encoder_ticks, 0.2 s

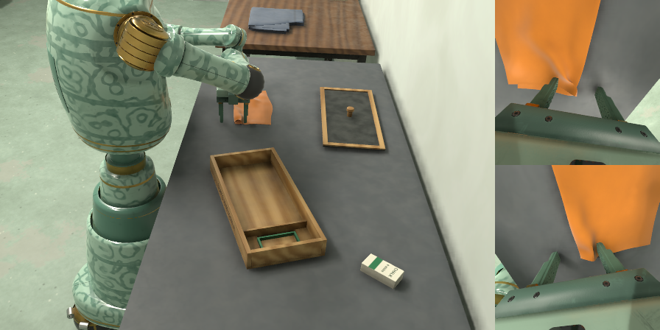R joints 69 -1 -97 81 92 -96 43, 382 71 14, 1 0 -100, 95 -32 1, 70. L joints 32 38 -36 97 85 -118 -35, 447 279 14, 0 -1 -100, -95 30 -1, 70. Torso joints 353. Base. Camera -89 -1422 897, 27 78 -57, 95 -32 2
2827,2036,946,2965,3094,955,2541,70,2413,2479,1635,3147,3017,709,1646,70,353,0,0,2048

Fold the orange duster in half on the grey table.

2825,2036,946,2963,3097,956,2538,70,2413,2479,1634,3145,3019,708,1646,70,353,0,0,2048
